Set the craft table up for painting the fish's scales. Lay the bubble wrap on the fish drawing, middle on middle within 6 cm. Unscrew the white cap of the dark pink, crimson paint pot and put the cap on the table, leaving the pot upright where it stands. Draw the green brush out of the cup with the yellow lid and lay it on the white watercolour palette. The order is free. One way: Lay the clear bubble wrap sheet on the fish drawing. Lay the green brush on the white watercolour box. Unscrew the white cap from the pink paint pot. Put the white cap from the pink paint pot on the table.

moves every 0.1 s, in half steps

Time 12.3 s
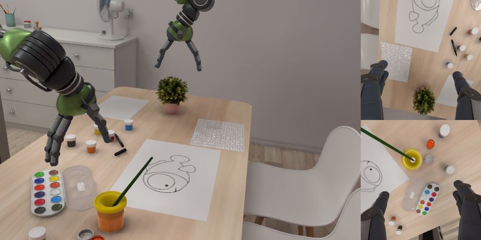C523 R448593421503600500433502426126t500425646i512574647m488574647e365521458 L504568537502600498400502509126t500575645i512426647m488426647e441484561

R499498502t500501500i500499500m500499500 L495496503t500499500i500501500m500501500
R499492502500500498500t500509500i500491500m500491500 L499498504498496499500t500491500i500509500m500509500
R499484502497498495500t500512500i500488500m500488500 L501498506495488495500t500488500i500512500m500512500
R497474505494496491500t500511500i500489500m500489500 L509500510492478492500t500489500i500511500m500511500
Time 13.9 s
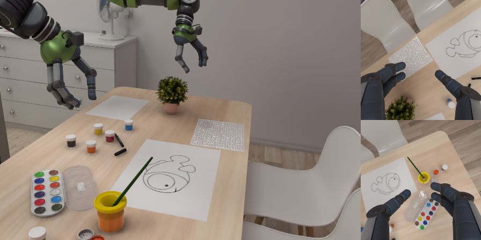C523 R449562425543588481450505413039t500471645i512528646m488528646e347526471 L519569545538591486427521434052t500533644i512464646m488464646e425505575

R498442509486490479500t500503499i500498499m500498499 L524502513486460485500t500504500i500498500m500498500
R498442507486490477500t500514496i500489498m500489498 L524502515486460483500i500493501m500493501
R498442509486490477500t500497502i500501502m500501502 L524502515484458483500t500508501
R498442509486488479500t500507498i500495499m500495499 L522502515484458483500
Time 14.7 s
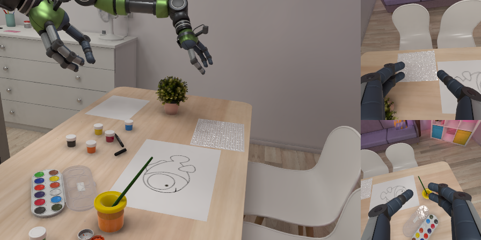C523 R449541427567570475464502407030t500475645i512523646m488523646e340526476 L529570550560580496473515405065t500542645i512460647m488460647e415512578

R499454504489492482500 L522502513486462485500
R497464505490492486500 L519502512488466486500
R499472504493494489500 L515500509491474490500
R499482504496496493500 L508500506494484493500
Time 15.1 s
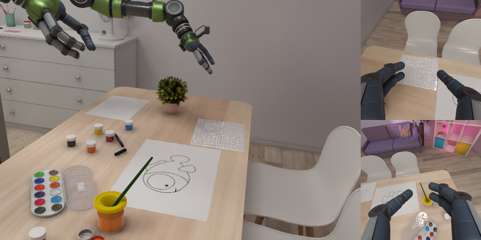C523 R450535428574562475468500405032t500475645i512524647m488524647e339526477 L533570552566575503493510401065t500542645i512460647m488460647e412514578

L503500503497492497500
hold
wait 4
R496498501 L496496501
R494498501
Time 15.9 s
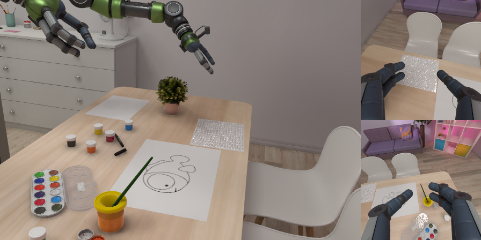C523 R450534428575562475469500405032t500475645i512524647m488524647e338526477 L533571553567575504496509401065t500542645i512460647m488460647e412514578

hold
hold
hold
hold
R498504500 L498504500
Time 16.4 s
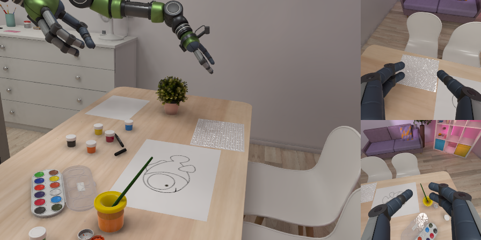C523 R449534428575562475468500405032t500475645i512524647m488524647e338526478 L533570553567575504496509401065t500542645i512460647m488460647e412514578

R498514500e501516498 L498514500e502514500
R498526500e501530498 L498526500e502528500
R498538500e503544497 L498538500e500544500
R498546500e501548498 L498546500e502548500
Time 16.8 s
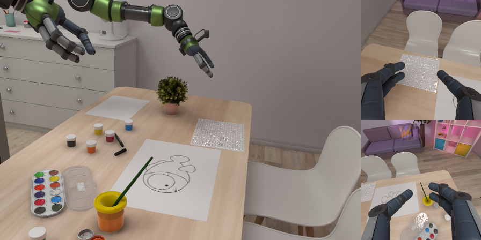C523 R449539428575562475468500405032t500475645i512524647m488524647e338530478 L533575553567575504496509401065t500542645i512460647m488460647e412518578

R498558500e500550500 L498556500e502550500
R498560500e498550500 L498560500e504550499
R498558500e500550500 L498558500e504548499
R498552500e500550500 L498552500e502548500
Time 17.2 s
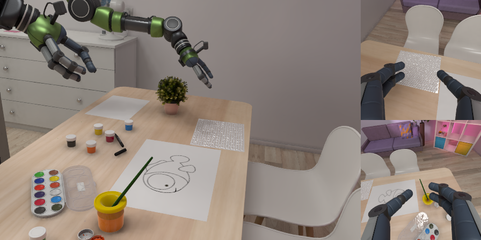C523 R449549428575562475468500405032t500475645i512524647m488524647e338540478 L533586553567575504495509401065t500542645i512460647m488460647e412528578

R498548500e502550500 L498546500e502550500
R498546500e501550498 L498546500e502550500
R498548500e501550498 L498548500e502550500
R498550500e502550500 L498550500e502550500
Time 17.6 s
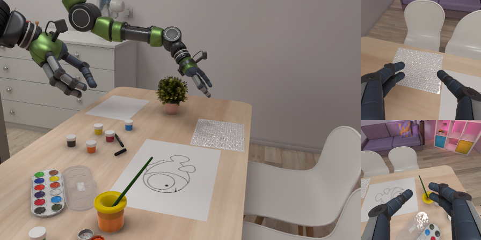C523 R449558428575562475468500405032t500475645i512524647m488524647e338549478 L533595553567575504496509401065t500542645i512460647m488460647e412537578

R498550500e502550500 L498548500e502550500
R498550500e502550500 L498548500e502550500
R498550500e502550500 L498548500e502550500
R498546500e501550498 L498548500e502550500
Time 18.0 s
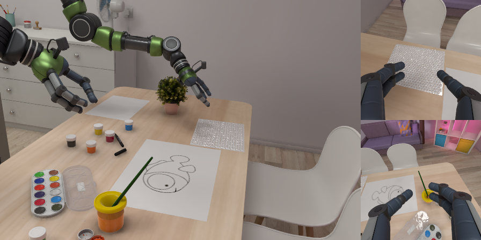C523 R449568428575562475468500405032t500475645i512524647m488524647e338558478 L533604553567575504496509401065t500542645i512460647m488460647e412546578

R496546501e502550500 L498546500e502550500
R498546500e501550498 L498546500e502550500
R498550500e502550500 L498550500e502550500
R498550500e502550500 L498550500e502550500
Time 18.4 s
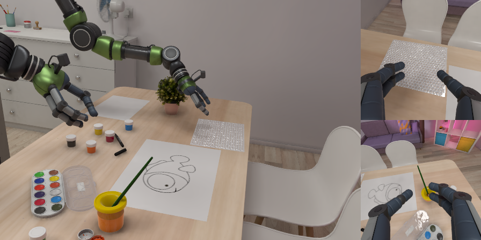C523 R449577428575562475468500405032t500475645i512524647m488524647e338567478 L533613553567575504496509401065t500542645i512460647m488460647e412555578

R498548500e502550500 L498548500e502550500
R498550500e502550500 L498548500e502550500
R498550500e502550500 L498550500e502550500
R498546500e501550498 L498546500e500550500
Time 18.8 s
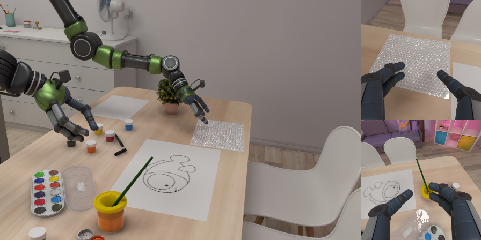C523 R449586428575562475468500405032t500475645i512524647m488524647e338576478 L533622553567575504496509401065t500542645i512460647m488460647e412564578

R498536500e503550497 L498536500e500550500
R498524500e505540497 L498524500e500540500
R498512500 L498512500
hold
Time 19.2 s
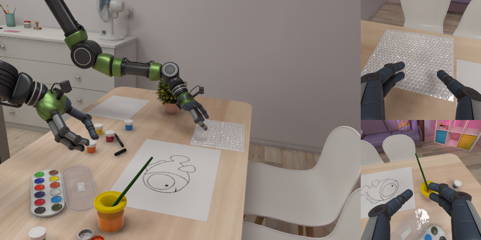C523 R449591428575562475468500405032t500475645i512524647m488524647e338584477 L533627553567575504496509401065t500542645i512460647m488460647e412572578

hold
L498514499
L499530494500498498500
L498544492
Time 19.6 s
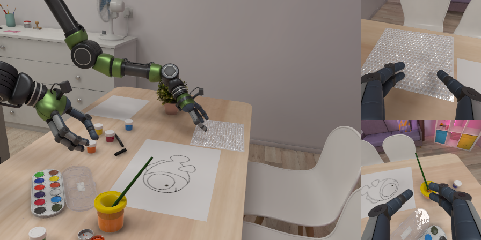C523 R449591428575562475468500405032t500475645i512524647m488524647e338583477 L533630552567574504496509400065t500542645i512460647m488460647e412571578

L498548492500496498500
L499544494
L497538497
L498530499
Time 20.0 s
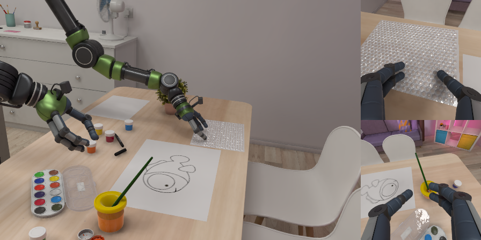C523 R449591428575562475468500405032t500475645i512524647m488524647e338583477 L533638551567574505498509400065t500542645i512460647m488460647e414570577

L496526499
R498500500 L496518501
Lt500501500
hold
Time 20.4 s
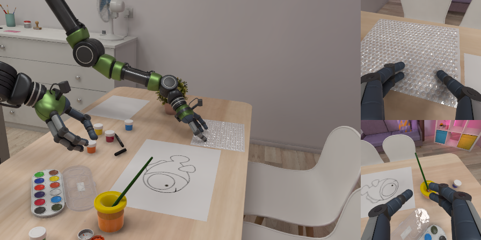C523 R449591428575562475468500405032t500475645i512524647m488524647e338583477 L533639551568573505498509400065t500541645i512460647m488459646e415569577

hold
L494518501t500502501m500500501
L494516501t500496501i500504500m500504501
L494512501501502504500t500495501i500505500m500505501
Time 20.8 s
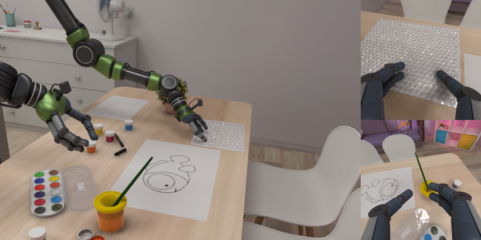C523 R449591428575562475468500405032t500475645i512524647m488524647e338583477 L533639551568573505498509400063t500540646i512461647m488459646e415569577

L496508501503504503500t500495500
Lt500495500i500505500
L495508503502504501500t500495500i500505500m500505500
L495508503502502501500t500495500i500505500m500505500
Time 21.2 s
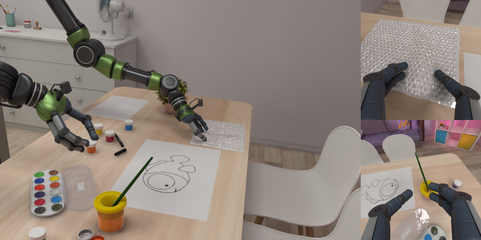C523 R449591428575562475468500405032t500475645i512524647m488524647e338583477 L534639551568574505495510401055t500536646i512467647m488461647e415569577

L495508503504504501500t500495500i500505500m500505500
L496508501t500495500i500505500m500505500
L496508501505504503500t500495500i500505500m500505500
L496508501505504503500t500495500i500505500m500505500
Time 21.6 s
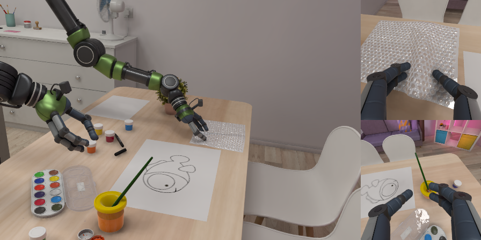C523 R449591428575562475468500405032t500475645i512524647m488524647e338583477 L534639550567574505494512401046t500532645i512472647m488465647e415569577

L497508503505504503500t500495500i500505500m500505500
L495508503506506501500t500495500i500505500m500505500
L495508503506506501500t500495500i500505500m500505500
L495508503507506502500t500495500i500505500m500505500
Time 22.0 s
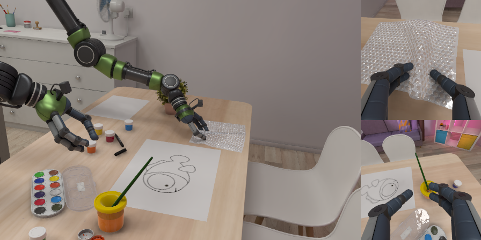C523 R449591428575562475468500405032t500475645i512524647m488524647e338583477 L533639550568573504490515402036t500527645i512477647m488470647e416569576

L497508503507506502500t500496500i500505500m500505500
L497508503509508502500t500496500i500505500m500505500
L497508503511510501500t500496500i500505500m500505500
L494508501511510501500t500496501i500505500m500505500
